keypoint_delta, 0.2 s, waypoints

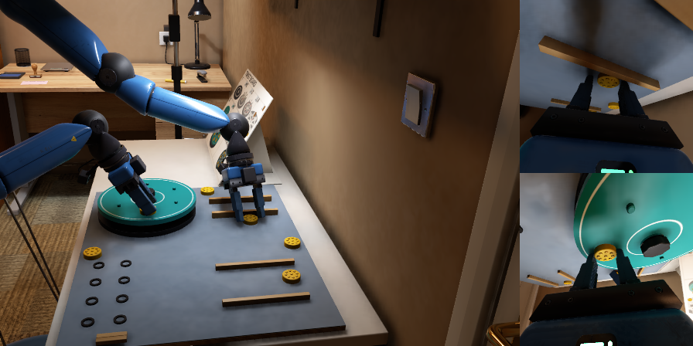R -239 529 1036, 50 86 10, -19 -1 98, 36. L -1 575 1090, 22 87 -44, 90 0 43, 47. Base. Camera 1388, 2 39 92, 100 -4 0

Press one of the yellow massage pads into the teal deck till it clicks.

R503513499494502508498502489 L502501500499500501499500501 B500500500
